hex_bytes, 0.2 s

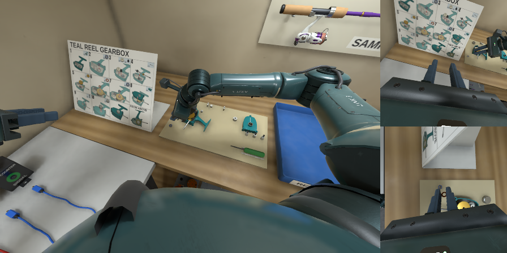R -64 398 409, -42 86 29, 16 -24 96, 13. L -340 233 242, 22 57 79, 96 0 -27, 30. Base. Head -20 49. Camera 475, 0 75 66, 100 0 0

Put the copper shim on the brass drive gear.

697976784709B06B1CE70800800800800800800B97800800800800800
